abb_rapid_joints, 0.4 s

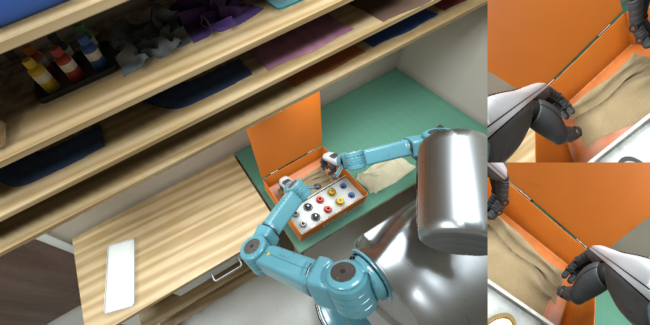R joints 55 29 -80 100 19 -73 79, 489 -92 78, -1 6 -100, 100 -4 -1, 17, tips 15 31 124, 22 63 126, 4 63 125. L joints 55 31 -80 98 22 -71 73, 494 114 72, -4 0 -100, -100 1 4, 27, tips 15 -26 124, 22 -67 125, 4 -68 125. Torso joints 367. Base. Camera 26 399 1178, 54 -15 -83, -48 -86 -16
T_ROB_R: MoveAbsJ [55.0,29.1,-80.3,99.7,19.4,-73.0,79.4], vmax, fine, tool0;
T_ROB_R: g_MoveTo 16.6;
T_ROB_R: Set_thumb [15.0,31.1,124.3];
T_ROB_R: Set_index [21.6,62.7,125.5];
T_ROB_R: Set_middle [4.2,62.9,125.0];
T_ROB_L: MoveAbsJ [55.3,31.1,-79.9,98.3,22.1,-71.0,73.2], vmax, fine, tool0;
T_ROB_L: g_MoveTo 26.8;
T_ROB_L: Set_thumb [14.8,-25.7,124.5];
T_ROB_L: Set_index [21.5,-67.2,125.2];
T_ROB_L: Set_middle [4.0,-67.8,125.3];
Set_torso [367.1];
Set_base [0.0,0.0,0.0];

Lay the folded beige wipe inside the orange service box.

T_ROB_R: MoveAbsJ [57.8,28.7,-80.9,100.1,22.8,-74.6,78.0], vmax, fine, tool0;
T_ROB_R: g_MoveTo 16.9;
T_ROB_R: Set_thumb [15.0,30.5,124.6];
T_ROB_R: Set_middle [4.2,63.0,125.0];
T_ROB_L: MoveAbsJ [56.5,31.9,-79.0,100.7,23.7,-73.3,72.7], vmax, fine, tool0;
T_ROB_L: g_MoveTo 26.9;
T_ROB_L: Set_thumb [15.2,-26.5,124.4];
T_ROB_L: Set_index [21.5,-67.1,125.2];
T_ROB_L: Set_middle [3.7,-67.7,126.1];
Set_base [0.0,-0.3,0.0];
